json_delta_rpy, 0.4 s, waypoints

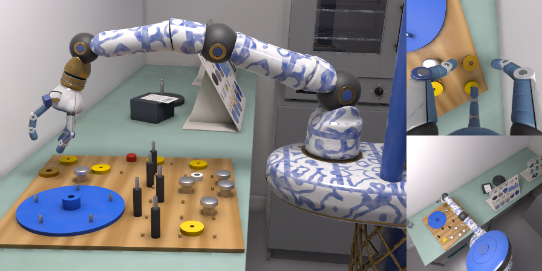R 777 140 106, 34 13 -93, 73 -66 18, 72, tips 0 -44 147, 38 22 147, -38 22 146. Base. Camera 249 1289 530, 12 -94 -32, -99 -13 2

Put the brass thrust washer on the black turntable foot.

{"arm": {"position": {"x": 22.4, "y": 2.9, "z": -37.5}, "rotation": {"roll": 1.5, "pitch": -4.2, "yaw": -1.1}, "thumb": {"thumb_x": 0.0, "thumb_y": -0.2, "thumb_z": 0.0}, "index": {"index_x": 0.2, "index_y": 0.2, "index_z": 0.0}, "middle": {"middle_x": -0.3, "middle_y": 0.2, "middle_z": 0.0}}, "base": {"forward": 0.0, "left": 0.2, "turn_left": 0.0}}
